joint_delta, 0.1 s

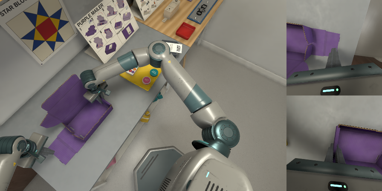R joints 96 23 -100 88 -85 82 -120, 661 -94 27, 1 0 -100, -6 100 0, 9. L joints 113 41 -116 96 -74 78 -110, 636 268 88, 0 -1 -100, -35 94 -1, 0. Torso joints 594. Base. Camera 249 42 911, 24 -33 -91, -79 -62 1

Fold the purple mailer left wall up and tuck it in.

R497498499495503501495491 L473532503498470498311500 B500500500
